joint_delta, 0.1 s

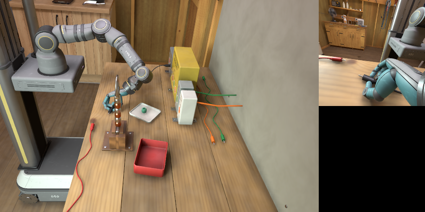R joints -9 75 -59 72 17 88 169, 373 -284 0, -20 -55 -81, -94 33 1, 6, tips 14 23 90, 16 48 92, 5 37 62. Torso joints 518. Base. Camera 487 -1123 644, 9 81 -58, 100 -6 8

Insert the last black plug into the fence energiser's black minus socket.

R493488494508494504493494t501511496i501494495m500500497
